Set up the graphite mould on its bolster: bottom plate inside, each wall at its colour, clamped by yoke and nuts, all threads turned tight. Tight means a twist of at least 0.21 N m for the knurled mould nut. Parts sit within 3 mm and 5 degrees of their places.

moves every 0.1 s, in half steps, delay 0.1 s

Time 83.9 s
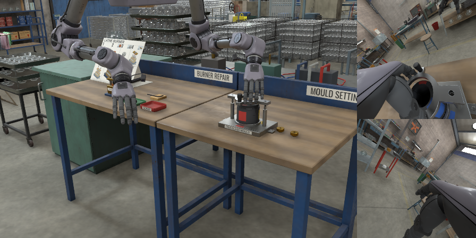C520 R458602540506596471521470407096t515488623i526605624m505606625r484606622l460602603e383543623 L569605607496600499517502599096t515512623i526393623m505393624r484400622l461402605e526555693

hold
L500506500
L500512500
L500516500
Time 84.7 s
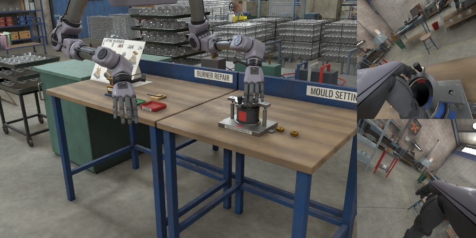C520 R458602540506596471521470407096t515488623i526605624m505606625r484606622l460602603e383543623 L569608607497600498517502598096t515513622i526393623m505393624r484400621l461402605e525556692

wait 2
L498510502
L498502502
L498496502
L500492502
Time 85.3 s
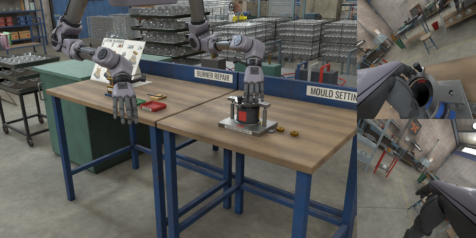C520 R458602540506595471521470407096t515488623i526605624m505606625r484606622l460602603e383543623 L569608607497600499517502599096t515513622i526393624m505393624r484400621l461402605e525556692

L500490502
L500492500
hold
hold
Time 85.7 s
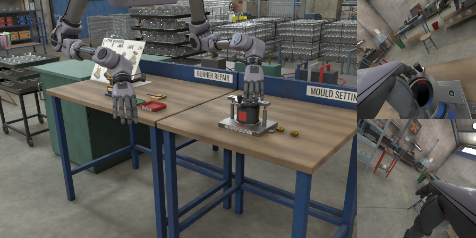C520 R458602540506596471521470407096t515488623i526605624m505606625r484606622l460602603e383543623 L569607607496600499517502599096t515513622i526393624m505393624r484400621l461402605e526556693

L502498500
hold
hold
L500494500
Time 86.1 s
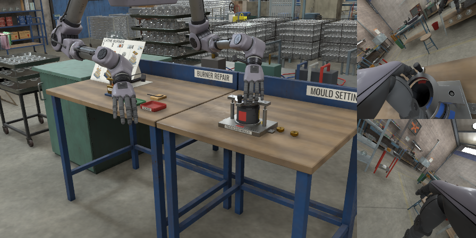C520 R458602540506596471521470407096t515488623i526605624m505606625r484606622l460602603e383543623 L569607607496600499517502599096t515513622i526393624m505393624r484400621l461402605e526556693

L500488500
L500486500
L500488498
hold
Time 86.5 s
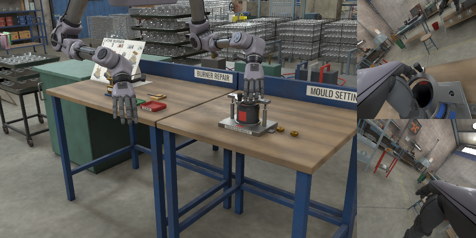C520 R458602540506596471521470407096t515488623i526605624m505606625r484606622l460602603e383543623 L569604607496600499517502599096t515513622i526393624m505393624r484400621l461402605e526555693

hold
L500504500
L500508500
L500506500
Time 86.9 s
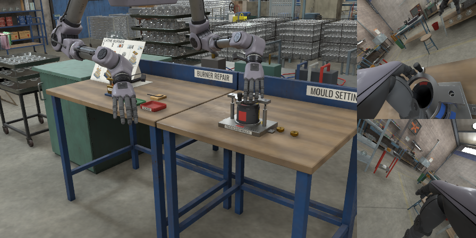C520 R458602540505595471521470407096t515488623i526605624m505606625r484606622l460602603e383543623 L569605607496600499517502599096t515513622i526393624m505393624r484400621l461402605e526555693

hold
hold
L500506500
L500512500
L500516500
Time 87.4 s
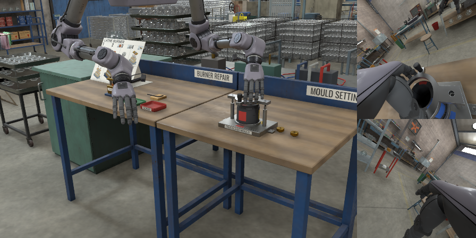C520 R458602540506595471521470407096t515488623i526605624m505606625r484606622l460602603e383543623 L569606607496600499517502599096t515513622i526393624m505393624r484400621l461402605e526556692

L500516500
L500518500
L500522502
hold
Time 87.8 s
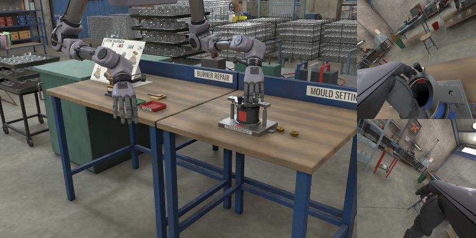C520 R458602540506596471521470407096t515488623i526605624m505606625r484606622l460602603e383543623 L569608607497600499517502599096t515513622i526393624m505393624r484400621l461402605e525556692

hold
L498510502
L498500502
L498494502
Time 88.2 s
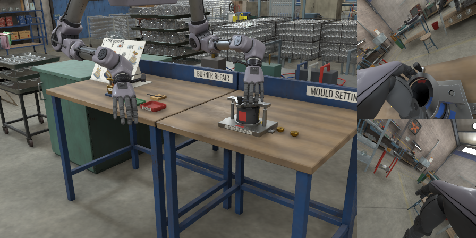C520 R458602540506595471521470407096t515488623i526605624m505606625r484606622l460602603e383543623 L569608607497600499517502598096t515513622i526393624m505393624r484400621l461402605e525556692

L500492502
L500490500
L502492500
hold
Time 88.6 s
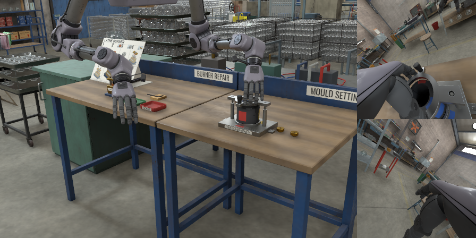C520 R458602540506595471521470407096t515488623i526605624m505606625r484606622l460602603e383543623 L569607607496600499517502599096t515513622i526393624m505393624r484400621l461402605e526556692

hold
hold
L500494498
L500488500
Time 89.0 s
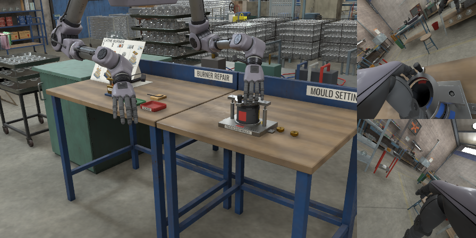C520 R457602540505595471521470407096t515488623i526605624m505606625r484606622l460602603e383543623 L569606607496600499517502599096t515513622i526393624m505393624r484400621l461402605e526556693

L500486500502500500500
L500488502
hold
L500498500
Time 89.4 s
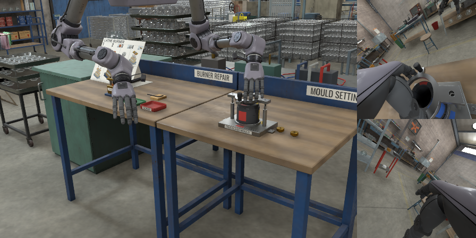C520 R458602540506595471521470407096t515488623i526605624m505606625r484606622l460602603e383543623 L569604607496600500517501599096t515513622i526393624m505393624r484400621l461402605e527555693

L500504500
L500508498
hold
hold
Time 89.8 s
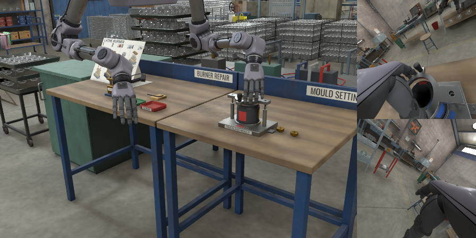C520 R457602540505595471521470407096t515488623i526605624m505606625r484606622l460602603e383543623 L569605607496600500517501599096t515513622i526393624m505393624r484400621l461402605e526556692

hold
L500506502
L500512502
L500518500
L500518500
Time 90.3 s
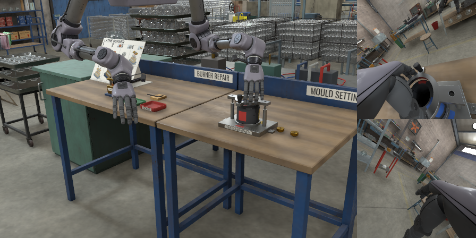C520 R458602540505596471521470407096t515488623i526605624m505606625r484606622l460602603e383543623 L569607607496600500517501599096t514513622i526393624m505393624r484400621l461402605e525556692

L502518500
L500516500
hold
hold
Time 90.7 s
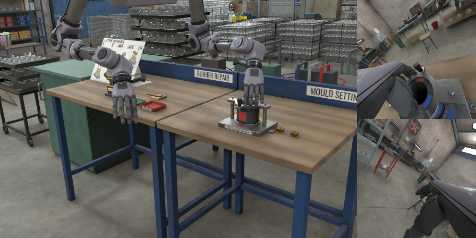C520 R458602540505595471521470407096t515488623i526605624m505606625r484606622l460602603e383543623 L569611607496600500517501599096t514513622i526393624m505393624r484400621l461402605e525556691

L500500500
hold
Lt498484502i499510503m500512501r501509501
Lt499495501i500503501m500504501r500503501
Lt500501500i500500499m500499500r500499500
Li500500499l500499500
Li500499499m500499499
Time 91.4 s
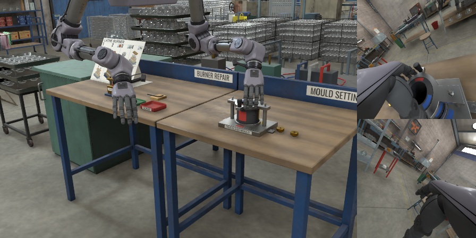C520 R458602540506595471521470407096t515488623i526605624m505606625r484606622l460602603e383543623 L569611607496600500517501599096t514515622i526393623m505392624r484399621l461402605e525556691

Lt500499500r500499500l500499499
Lt500501499i500497498m500497497r500497500l499497498
Lt500506497i501493496m500493496r499492499l498493496
Lt501511494i501490494m500490494r499486494l497487492
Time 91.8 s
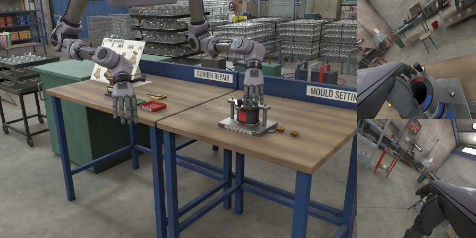C520 R458602540506595471521470407096t515488623i526605624m505606625r484606622l460602603e383543623 L569611607496600500517501599096t514516621i526390621m505390622r484397621l461403606e525556691

Lt501507496i501493496l497488492
Lm500497498
Lt500500499i500501501m500500501
Li500502502m500502502
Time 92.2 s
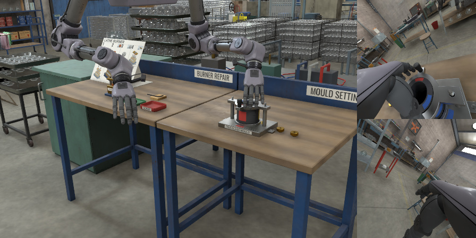C520 R458602540506595471521470407096t515488623i526605624m505606625r484606622l460602603e383543623 L569611607496600500517501599096t515522618i527382617m505381618r483384616l459392599e525556691

Lt500501500
Lt500501500
Li500501500
L500496500
L500480500
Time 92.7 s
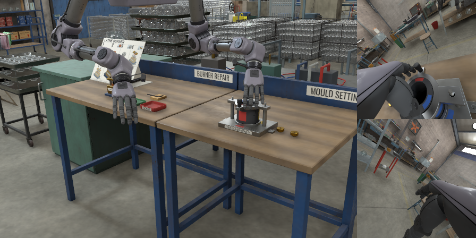C520 R458602540506595471521470407096t515488623i526605624m505606625r484606622l460602603e383543623 L569611607496600500517501599096t515522618i527385618m505383619r483384615l459392599e525556691

L500458500
L502438500
L502428500
L500434500
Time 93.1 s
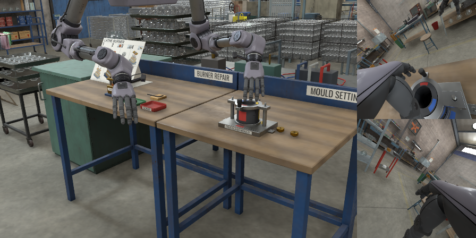C520 R458602540506596471521470407096t515488623i526605624m505606625r484606622l460602603e383543623 L569599607497600500517501599096t515522618i527385618m505383619r483384615l459392599e528555694

L500448500
L500470500
hold
hold
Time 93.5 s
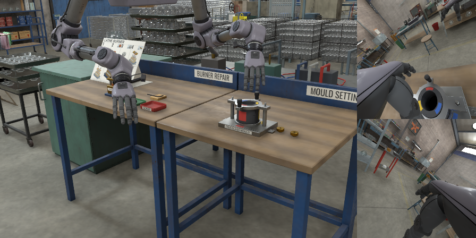C520 R458602540506596471521470407096t515488623i526605624m505606625r484606622l460602603e383543623 L569592607496600500517501599096t515522618i527385618m505383619r483384615l459392599e531553696

hold
Ll500499499
Lt500498501i500503502m500502501r501509503
Lt500494503i499506504m500505503r504542501l504519507
Lt500491505i499509506m500508505r506566480l511553499
Lt500492505m500508505r505563456l514567471
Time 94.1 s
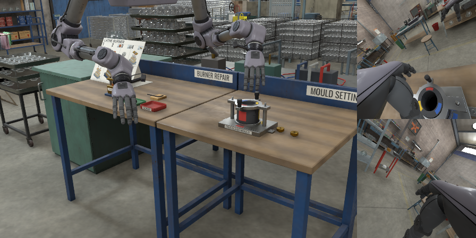C520 R458602540506595471521470407096t515488623i526605624m505606625r484606622l460602603e383543623 L569592607496600500517501599096t515519619i527388621m505386621r485411619l462404605e531553696

Lm500506503r502535455l509546455
Ll503518463
Ll500502485
Lr500500494l500501494
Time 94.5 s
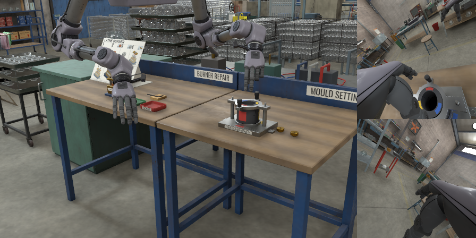C520 R458602540506595471521470407096t515488623i526605624m505606625r484606622l460602603e383543623 L569592607496600500517501599096t516512623i526394624m505393625r489460571l473463564e531553696

Lr500500495l500499496
hold
hold
B500496500
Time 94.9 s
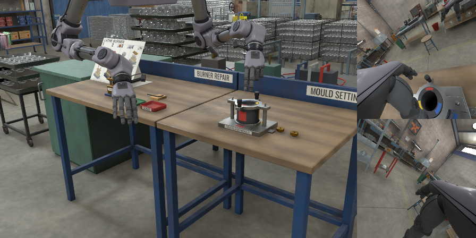C520 R458602540506595471521470407096t515488623i526605624m505606625r484606622l460602603e383543623 L569592607496600500517501599096t516512623i526394624m505393625r489460566l473462559e531553696

B502485500
B506469501
B509454501
B510445501
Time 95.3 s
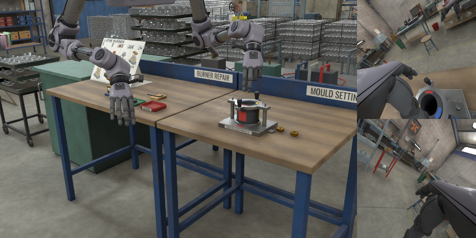C520 R453602534506596471521470407096t515488623i526605624m505606625r484606622l460602603e376543615 L564592602496600500517501599096t516512623i526394624m505393625r489460566l473462559e524553688

B510443501
B510446501
B508454501
B506467500
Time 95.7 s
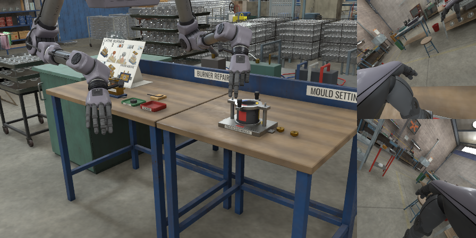C520 R437602516506595471522470407096t515488623i526605624m505606625r484606622l460602603e361543598 L548592584496600500517501599096t516512623i526394624m505393625r489460566l473462559e509553671

B503484500
hold
hold
L500500502
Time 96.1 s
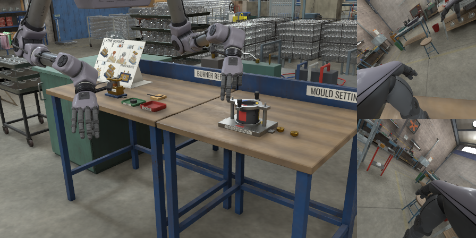C520 R433602512506596471522470407096t515488623i526605624m505606625r484606622l460602603e358543595 L544592579496600500517501599096t516512623i526394624m505393625r489460566l473462559e506553668

hold
hold
hold
hold
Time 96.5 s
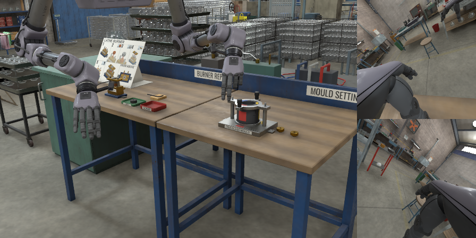C520 R433602512506596471522470407096t515488623i526605624m505606625r484606622l460602603e358543595 L544592580496600500517501599096t516512623i526394624m505393625r489460566l473462559e506553668

hold
hold
hold
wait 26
L510482500500494500500t499491501i499507501m500504500
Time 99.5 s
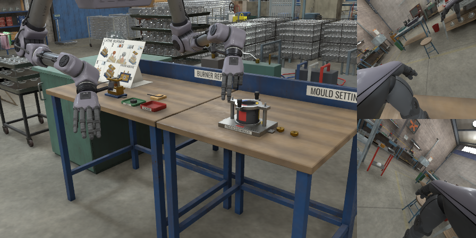C520 R433602512506595471522470407096t515488623i526605624m505606625r484606622l460602603e358543595 L544592579496600500517501599096t516512623i526394624m505393625r489460566l473462559e506553668

L524462499500486500500t499488501i499510501m500507500
L554454498500472498500t500486501i499512501m500510500
L578462497500458498500t500488500i499510500m500511500
L600480499500444498500t500489500i499510500m500511500
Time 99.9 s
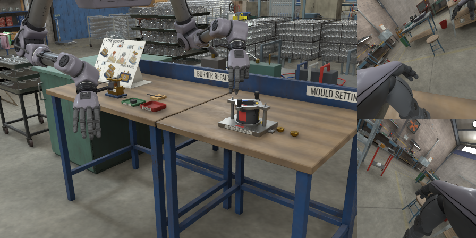C520 R433602512506596471522470407096t515488623i526605624m505606625r484606622l460602603e358543595 L554585579497600499498501600077t515497624i525407626m505404625r489460566l473462559e515550671

L612498498500438498500t500489500i499511500m500511500
L616518496502436498500i499511500m500511500
L614534496502436498500t500494500i500505500m500511500
L606548496502438498500t500496500i500504500m500505500
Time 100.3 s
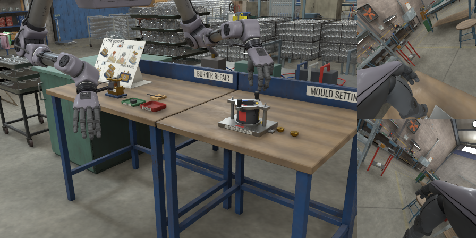C520 R433602512506595471522470407096t515488623i526605624m505606625r484606622l460602603e358543595 L577587578497600499455500589053t515487624i523420626m505418625r489460566l473462559e521550666

L604558498502442496500i500503500m500505500
L596568497502446496500t500496500i500504500m500502500
L592576497502448496500t501484498i499510499m500508499r500500498l500500498
L578580497502454498500t500500501i500501500m500501500r500499500l500500501
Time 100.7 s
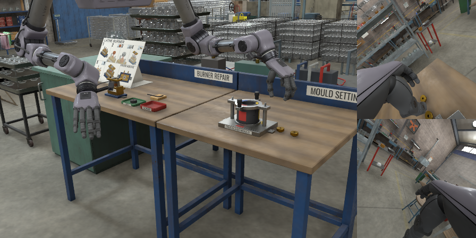C520 R433602512506595471522470407096t515488623i526605624m505606625r484606622l460602603e358543595 L597600578499600499424500565041t515480624i523425625m505423625r489460566l473462559e521554651

L566580498502462498500t500504500i500498500r500500501l500500501
L548572496502472498500r500500501
L530562497502482498500
L516546499502490498500t500501500
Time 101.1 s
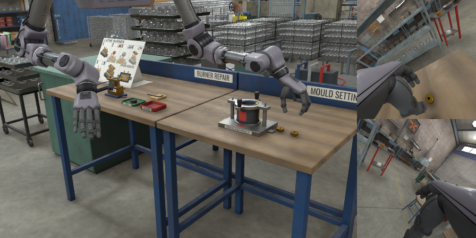C520 R433602512506595471522470407096t515488623i526605624m505606625r484606622l460602603e358543595 L608614577499600499412499548046t515484624i523423625m505423625r489460566l473462560e523555639

L508532502502494498500
L504518500
L500510498
hold
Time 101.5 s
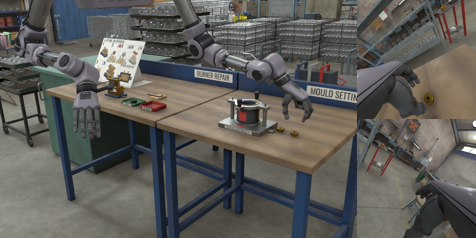C520 R433602512506595471522470407096t515488623i526605624m505606625r484606622l460602603e358543595 L610619578500600500411500545046t515484624i523423625m505423625r489460566l473462560e523555636

hold
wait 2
L500524500
L500548500
L500560500
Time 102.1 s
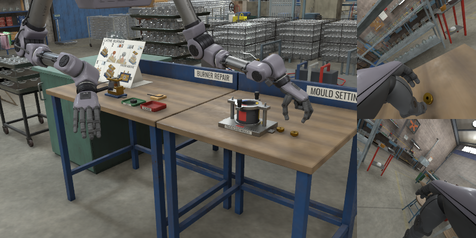C520 R433602512506595471522470407096t515488623i526605624m505606625r484606622l460602603e358543595 L610622578500600500411500545046t515484624i523423625m505423625r489460566l473462560e523555634

L500554500
L500542500
L500530500
L502516500
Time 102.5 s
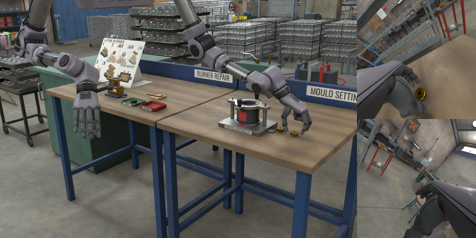C520 R433602512506595471522470407096t515488623i526605624m505606625r484606622l460602603e358543595 L610632577500600500411500545046t515484624i523423625m505423625r489460566l473462560e524555629

L500508500
L500504500
hold
hold
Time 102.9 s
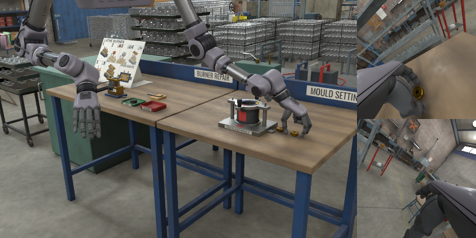C520 R433602512506595471522470407096t515488623i526605624m505606625r484606622l460602603e358543595 L610634578500600500411500545046t515484624i523423625m505423625r489460566l473462560e524555628

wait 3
L502500500
hold
hold
L500500502500498500500
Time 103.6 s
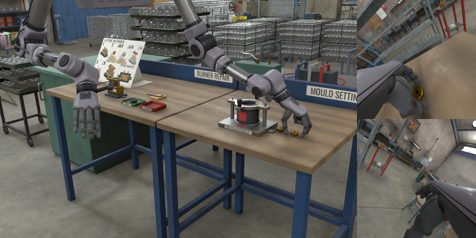C520 R433602512506595471522470407096t515488623i526605624m505606625r484606622l460602603e358543595 L610634577500600500411500545046t515484624i523423625m505423625r489460566l473462560e525555628

hold
Lt500498500i500502500m500501500
Lt500495500i500505500m500505500
Lt500491500i499508500m500508500
Lt500489500i499510500m500511500
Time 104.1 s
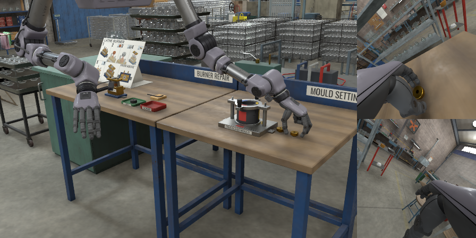C520 R433602512506595471522470407096t515488623i526605624m505606625r484606622l460602603e358543595 L610634578500600500411500545040t515481624i523426625m505425625r489460566l473462560e525555628

Lt500496500i500502500m500502500
Lt501483495i499509497m500508497r500500498l500500498
Lt499500500i500503500m500502500r500499500l500500499
Lt500501500i500501500m500500501r500500501
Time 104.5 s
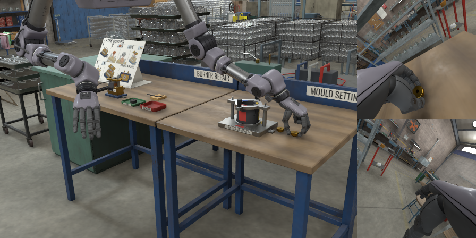C520 R433602512506595471522470407096t515488623i526605624m505606625r484606622l460602603e358543595 L610634578500600500411500545023t515471623i522433625m505434624r489460565l473462559e525555628

Lt502484496i499510498m500506498r500500499l500500499
Lt505466486i499516494m500514493r500500497l500500498
L498496500t506460480i498520492m500518491
L494480502500490500500t505465483m500515493r500500497l500500498
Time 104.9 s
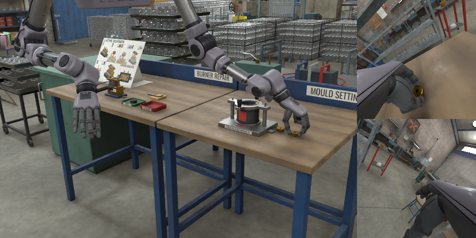C520 R433602512506595471522470407096t515488623i526605624m505606625r484606622l460602603e358543595 L610634578500600500411500545020t515469623i522433625m505436624r489460564l473462557e524555629

L488460508500478500500t504471488i498520494m500514495r500500497l500500498
L476442515500462500500t503479493i499516496m500510497l500500498
L467432521500448500500t503478492r500500497l500500498
L461430523500436500500t503479493i499514496l500499498
